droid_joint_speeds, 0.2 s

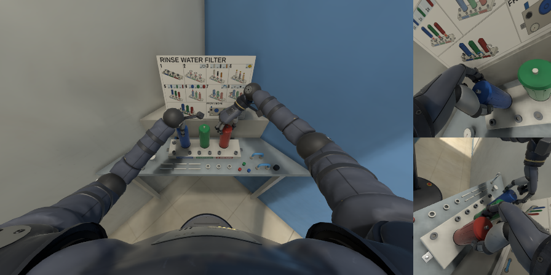R joints 57 21 -55 61 90 -87 -83, 565 -104 174, 0 -1 -100, -37 93 -1, 51, tips 15 14 124, 24 79 125, 7 80 125, -10 40 61, -21 40 55. L joints 31 18 -40 100 5 -89 51, 570 127 175, 0 0 -100, -98 -20 0, 50, tips 15 -11 124, 24 -76 125, 6 -76 125, -10 -40 61, -21 -40 55. Torso joints 886. Base. Head 0 55. Camera 122 0 737, 57 0 -82, 0 -100 0

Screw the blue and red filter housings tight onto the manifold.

[-0.46, 0.51, 0.17, 1.11, -0.58, 1.07, 2.14, 0.63, 0.000, 0.000, 0.000, 0.000, 0.000, 0.000, 0.000, 0.000, 0.000, 0.001, 0.000, -0.013, -0.002, -0.001, -0.008, 0.13, 0.57, -0.03, -0.02, 1.46, 1.05, -1.78, 0.63, 0.000, 0.000, 0.000, 0.000, 0.000, 0.000, 0.000, 0.000, 0.000, 0.000, 0.000, -0.013, -0.002, 0.001, -0.008, 0.000, 0.000, 0.000, 0.00, 0.00, 0.00]
